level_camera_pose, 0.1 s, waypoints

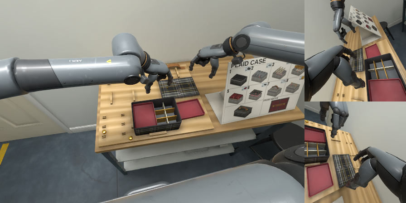R 214 436 468, -2 100 1, -81 -2 59, 49, tips 17 2 123, 28 90 125, 6 44 75, -13 40 67. L 24 438 385, 0 100 0, -85 0 -53, 54, tips 17 1 123, 28 -94 125, 6 -44 75, -13 -40 67. Base. Head -13 55. Camera 649, 0 82 57, 100 0 0
R554609367498600501419498559049t500500500i500500500m500500500r500500500 L506610346500600500415500447054t500500500i500500500m500500500r500500500 B500500500 E500500

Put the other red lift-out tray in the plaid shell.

R554609367498600501419498559048t500499499i500499499 L518614347501600500413501451054 E505500
